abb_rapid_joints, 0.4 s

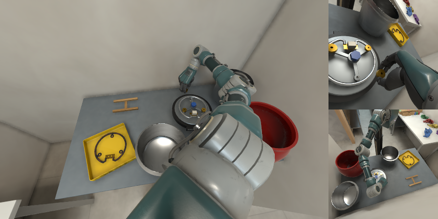R joints 11 65 1 56 95 -103 -118, 361 -556 156, 2 -1 -100, 2 100 -1, 20, tips 16 30 124, 24 65 125, 6 64 125, -10 43 56, -22 42 51. Torso joints 775. Base. Head -48 56. Camera 100 -60 734, 37 -41 -83, -74 -67 0
MoveAbsJ [10.5,65.0,0.9,55.5,95.2,-103.1,-117.8], vmax, fine, tool0;
g_MoveTo 19.6;
Set_thumb [15.6,29.8,124.0];
Set_index [23.5,64.9,125.4];
Set_middle [5.6,63.7,124.5];
Set_ring [-10.1,42.7,56.2];
Set_little [-21.9,41.9,51.3];
Set_torso [774.6];
Set_base [0.0,0.0,0.0];
Set_head [-48.0,55.9];

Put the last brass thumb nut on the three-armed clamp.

MoveAbsJ [13.2,67.9,-10.4,49.4,93.3,-107.9,-141.5], vmax, fine, tool0;
g_MoveTo 4.7;
Set_thumb [17.4,42.5,120.2];
Set_index [22.2,55.8,122.7];
Set_middle [5.5,59.2,122.8];
Set_ring [-10.6,42.2,55.8];
Set_little [-21.2,41.1,52.1];
Set_base [-0.1,-0.1,0.0];
